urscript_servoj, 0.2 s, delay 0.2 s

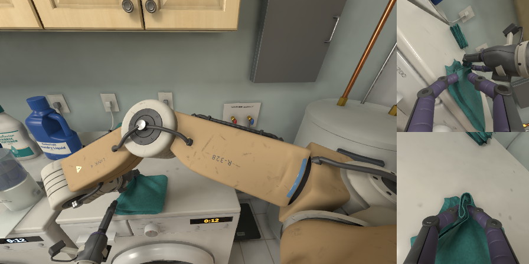R joints 104 -16 -134 62 -75 -8 -92, 561 -178 40, 53 -47 -70, -26 -88 39, 0, tips 0 -7 147, 0 9 149. L joints 11 -4 -40 91 -1 -14 156, 482 -82 41, 76 -64 -7, -24 -38 89, 15, tips 0 16 146, 0 -16 146. Torso joints 458. Base. Head -45 31. Camera 89 -63 499, 60 -60 -52, -70 -71 0
servoj([1.8073, -0.2832, -2.3446, 1.0827, -1.3129, -0.1359, -1.6120]) # right
rq_move(255) # right
set_thumb([0.000, -0.007, 0.147]) # right
set_index([0.000, 0.009, 0.149]) # right
servoj([0.1888, -0.0668, -0.6919, 1.5910, -0.0098, -0.2497, 2.7270]) # left
rq_move(224) # left
set_thumb([0.000, 0.016, 0.146]) # left
set_index([0.000, -0.016, 0.146]) # left
set_torso([0.458])
set_base([0.000, 0.000, 0.0000])
set_head([-0.7796, 0.5490])

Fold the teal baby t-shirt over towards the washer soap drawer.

servoj([1.8080, -0.2833, -2.3445, 1.0829, -1.3131, -0.1355, -1.6128]) # right
set_thumb([0.000, 0.016, 0.135]) # right
set_index([0.000, -0.025, 0.128]) # right
servoj([0.1299, -0.0046, -0.6699, 1.7057, -0.0373, -0.2778, 2.7419]) # left
rq_move(225) # left
set_base([0.000, 0.000, 0.0001])
